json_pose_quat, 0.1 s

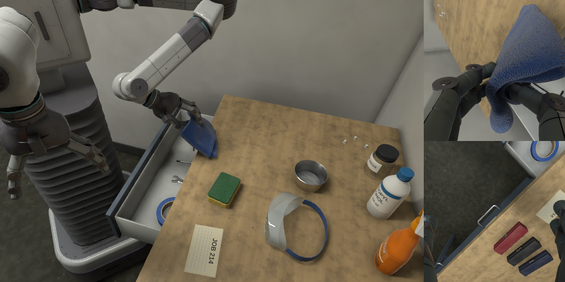R 565 31 460, 0 0 -100, 0 100 0, 126, tips 0 -75 146, 12 74 147, -12 74 147. L 334 406 266, 25 75 -62, -18 -59 -79, 3, tips 0 16 146, 12 -4 147, -12 -5 147. Camera 979 111 890, -62 34 -71, 46 89 2
{"right": {"position": [0.565, 0.031, 0.460], "rotation": [0.001, 0.000, -1.000, -0.002], "gripper": 0.126, "thumb": [0.000, -0.075, 0.146], "index": [0.012, 0.074, 0.147], "middle": [-0.012, 0.074, 0.147]}, "left": {"position": [0.334, 0.406, 0.266], "rotation": [0.432, -0.888, 0.137, -0.075], "gripper": 0.003, "thumb": [0.000, 0.016, 0.146], "index": [0.012, -0.004, 0.147], "middle": [-0.012, -0.005, 0.147]}}

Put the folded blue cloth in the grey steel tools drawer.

{"left": {"position": [0.295, 0.413, 0.281], "rotation": [0.418, -0.906, 0.054, -0.041], "gripper": 0.000, "thumb": [0.000, -0.014, 0.130], "index": [0.012, 0.019, 0.135], "middle": [-0.012, 0.016, 0.135]}}
